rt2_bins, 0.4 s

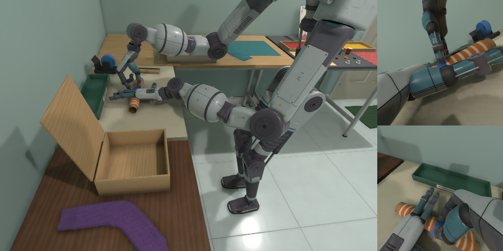R 681 -141 831, -38 32 -87, 92 4 -38, 7, tips 21 39 153, 23 78 155, 9 54 92. L 679 -80 733, 46 -8 -88, -88 0 -47, 119, tips 155 -9 50, 37 -177 119, 6 -190 125. Base. Camera 555 830 1384, -13 -76 -64, -99 12 6

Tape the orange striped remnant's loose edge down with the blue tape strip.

0 129 128 131 129 150 123 240 128 128 128 128 128 128 128 128 128 128 128 128 128 128 128 0 128 128 128 128 128 128 128 128 128 128 128 128
